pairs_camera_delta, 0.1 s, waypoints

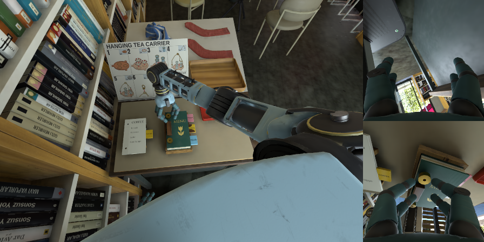R -61 -22 752, 13 74 66, 91 -35 21, 29, tips 19 -23 131, 19 23 131, -19 23 131, -19 -22 131. L -137 427 770, 52 -14 84, -30 -95 2, 112, tips 19 66 131, 19 -66 131, -19 -66 131, -19 66 131. Base. Head -27 60. Camera 1530, 0 -50 -87

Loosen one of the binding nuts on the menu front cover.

R: position x=-8 y=+5 z=+7 rotation rx=-0.1 ry=+15.9 rz=+27.3 grip=+1 thumb thumb_x=+0 thumb_y=-1 thumb_z=+0 index index_x=+0 index_y=+0 index_z=+0 middle middle_x=+0 middle_y=+0 middle_z=+0 ring ring_x=+0 ring_y=+0 ring_z=+0 | L: position x=+0 y=+0 z=+0 rotation rx=+0.4 ry=-0.2 rz=+0.2 | base forward=+1 left=+0 turn_left=+0.0 | head pan=+0.0 tilt=-0.1
